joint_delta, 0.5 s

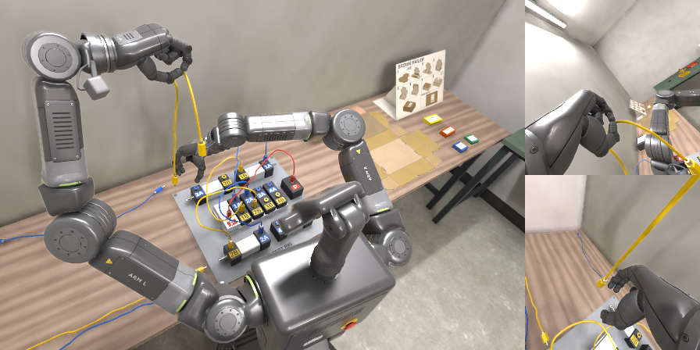R joints 122 2 -96 82 102 -54 50, 436 195 1138, -15 19 -97, 78 63 1, 43, tips 15 18 124, 24 76 125, 6 76 125, -10 40 66, -22 39 60. L joints 133 43 -64 59 143 -83 -22, 389 186 1508, 15 -64 -75, -18 73 -66, 0, tips 18 -39 107, 19 -53 109, 6 -45 63, -10 -43 56, -22 -42 51. Torso joints 275. Base. Camera -171 291 1863, 56 -32 -76, -39 -92 10

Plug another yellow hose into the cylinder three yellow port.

R506484506494499496514501t500500500i500500500m500500500r500501500l500500499 Lt501491495i502509494m500500501r500500500l500500500 B500500500
